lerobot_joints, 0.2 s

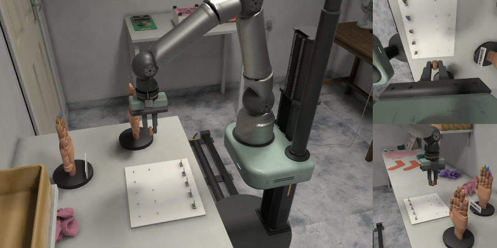R joints -8 9 5 110 0 61 104, 456 97 193, -1 1 -100, 100 -2 -1, 17. Torso joints 416. Camera 561 989 841, -20 -79 -58, -97 24 0
{"j1.pos": -8.4, "j2.pos": 8.6, "j3.pos": 4.9, "j4.pos": 110.3, "j5.pos": -0.3, "j6.pos": 61.4, "j7.pos": 104.4, "grip.pos": 15, "t1.pos": 416.5}

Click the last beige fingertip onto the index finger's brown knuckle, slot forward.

{"j1.pos": -4.2, "j2.pos": 7.5, "j3.pos": 2.2, "j4.pos": 108.7, "j5.pos": 0.0, "j6.pos": 63.6, "j7.pos": 96.8, "grip.pos": 0, "t1.pos": 416.4}
